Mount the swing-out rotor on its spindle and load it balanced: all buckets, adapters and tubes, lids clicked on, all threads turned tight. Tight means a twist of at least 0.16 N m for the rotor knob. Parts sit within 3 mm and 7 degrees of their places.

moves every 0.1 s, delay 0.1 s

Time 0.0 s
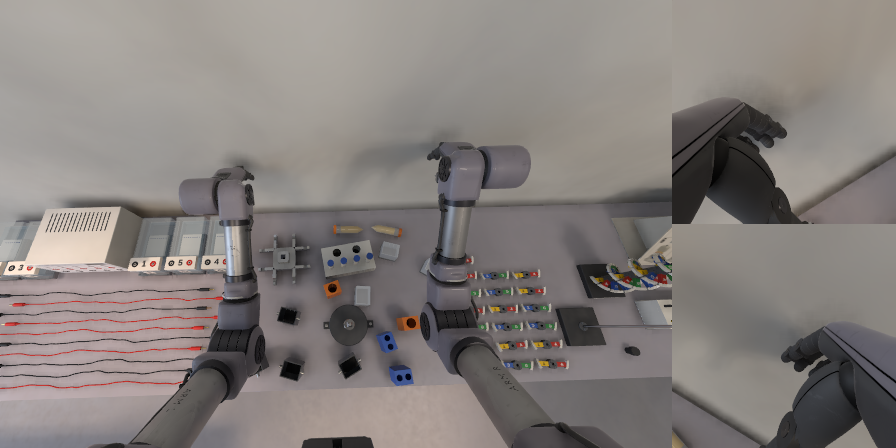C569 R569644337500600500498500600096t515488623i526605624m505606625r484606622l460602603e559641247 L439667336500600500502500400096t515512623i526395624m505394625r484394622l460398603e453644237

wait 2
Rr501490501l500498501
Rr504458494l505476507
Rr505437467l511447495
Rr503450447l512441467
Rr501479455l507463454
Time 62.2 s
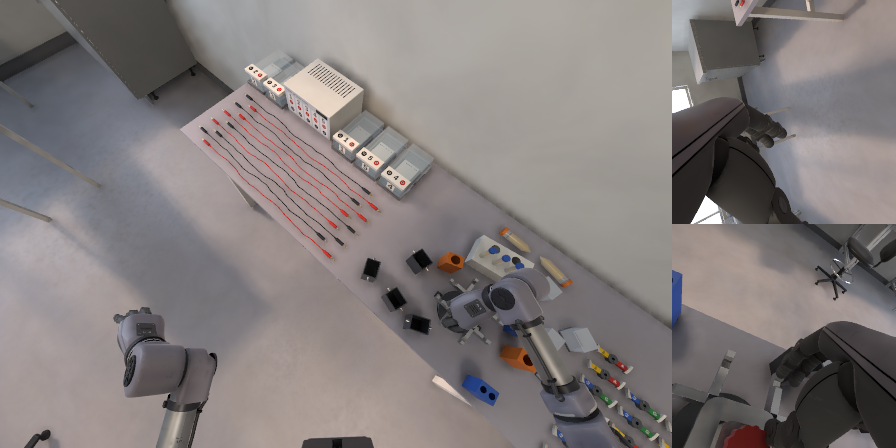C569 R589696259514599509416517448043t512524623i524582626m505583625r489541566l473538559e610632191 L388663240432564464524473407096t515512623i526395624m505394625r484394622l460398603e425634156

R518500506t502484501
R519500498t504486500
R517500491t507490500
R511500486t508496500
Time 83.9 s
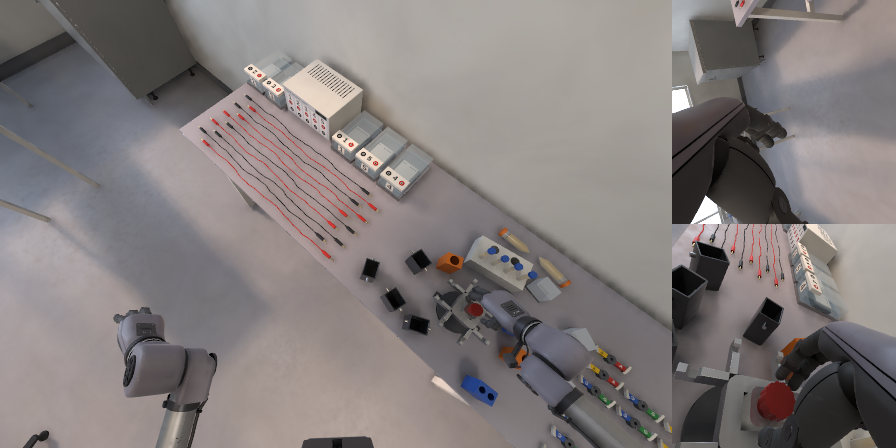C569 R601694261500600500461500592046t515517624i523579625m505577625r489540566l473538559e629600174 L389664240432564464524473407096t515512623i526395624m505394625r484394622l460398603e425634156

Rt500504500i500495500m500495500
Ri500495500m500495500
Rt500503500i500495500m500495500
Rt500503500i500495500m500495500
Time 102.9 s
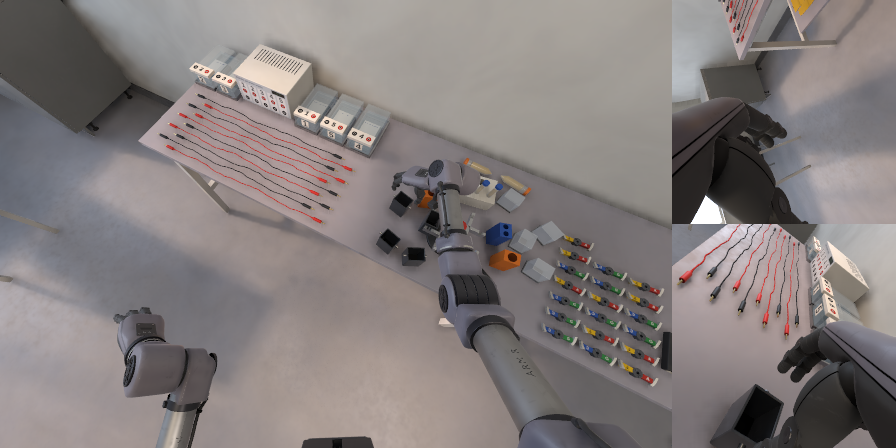C569 R563697356500600500427500569070t515504624i524589626m505590626r489540566l473538559e567633264 L390664243432564464523473407096t515512623i526395624m505394625r484394622l460398603e427635159

hold
R500506500
R500512500
R499519499
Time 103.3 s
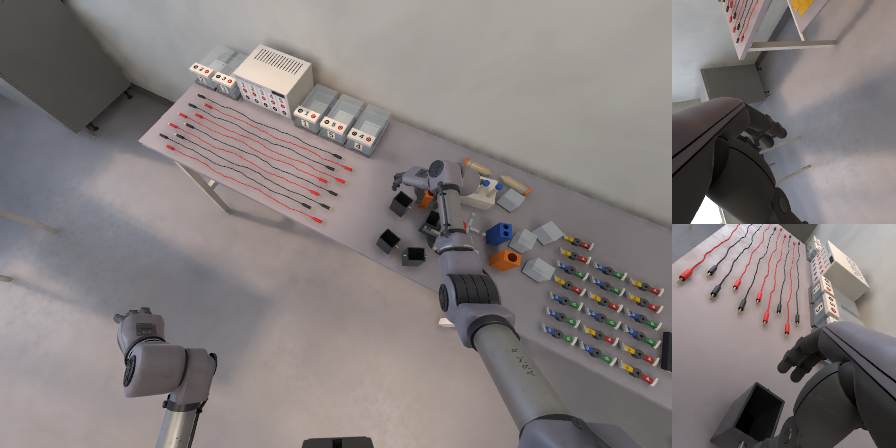C569 R563699356500600500427500569070t515504624i524589626m505590626r489540566l473538559e568633264 L390664243432564464523473407096t515512623i526395624m505394625r484394622l460398603e426635159

R499523500
R499521500
R500515501t500502500i500499500m500498500
R500508500t500505500i500496500m500495500
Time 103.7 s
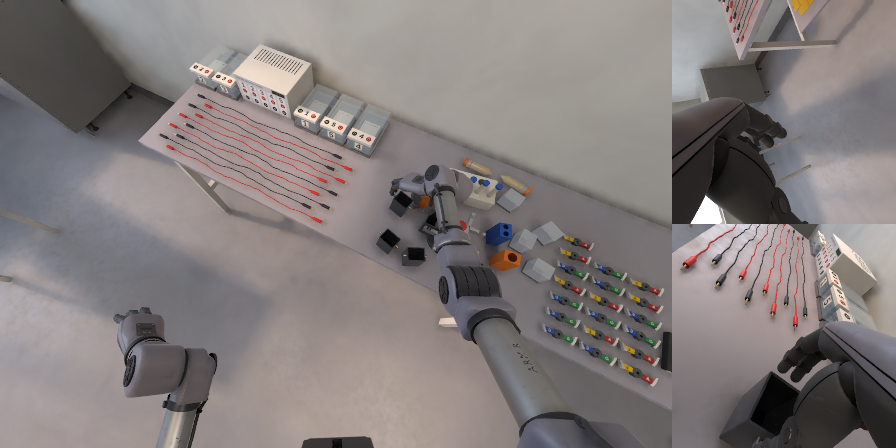C569 R563707356500600500427500569070t515504624i524589626m505590626r489540566l473538559e567630268 L390664243432564464523473407096t515512623i526395624m505394625r484394622l460398603e427635159

R500503500
Rt500504500i500496500m500495500
Rt500504500i500496500m500495500
Rt500504500i500496500m500495500
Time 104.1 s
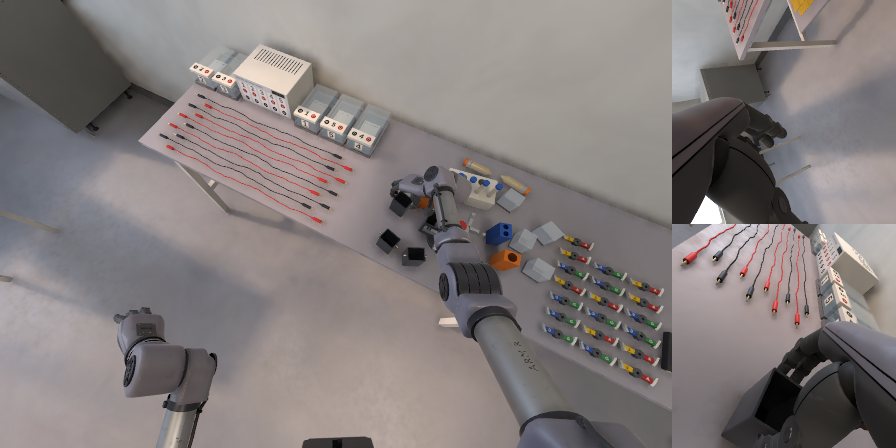C569 R563709356500600500427500569061t515508624i524585626m505584626r489540566l473538559e567629269 L390664243432564464523473407096t515512623i526395624m505394625r484394622l460398603e427635159

Rt500504500i500496500m500498500
Rt500504500i500495500m500500499
Rt501500500i500500499m500499500
Rt501508500i500497500m500495499r500500499
Rt501516498i499493499m500491498r500500497l500500497
Rt501523496i499489499m500488497
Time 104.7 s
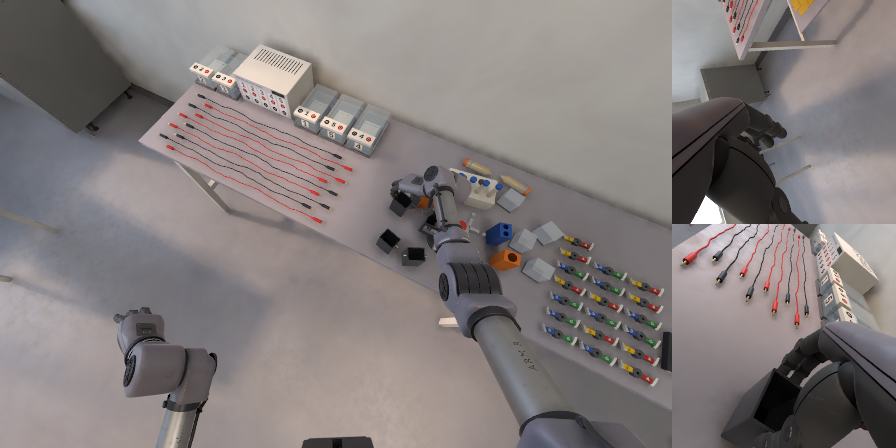C569 R563709356500600500427500569056t515511624i524582625m505581626r489540566l473538559e567629269 L390664243432564464523473407096t515512623i526395624m505394625r484394622l460398603e427635159

R500499500t501522497r500500497
R500492500t502524497i499489499m500488498r500500497l500500498
R500481500r500500497l500500498
R502465499r500500497l500500498
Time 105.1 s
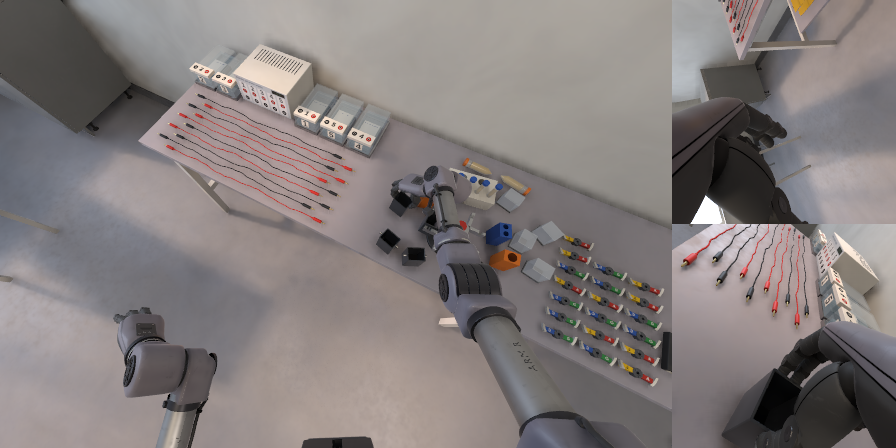C569 R563707356500600500427500569053t514512624i524580625m505580625r489540562l473538556e567630268 L390664243432564464523473407096t515512623i526395624m505394625r484394622l460398603e427635159

R504450495
R511443485500498500500t502522496r500501497l500501498
R518446472499496500500
R526458460499494500500
